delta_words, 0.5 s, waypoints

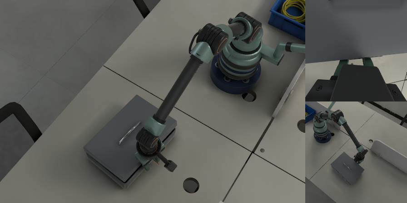R 37 1279 516, 8 99 10, 74 -13 67, 32. Camera 1326, 3 87 50, 100 -3 0

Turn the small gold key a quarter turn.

R left 3 down 2 near 4 cw 1 tipleft 1 close 10
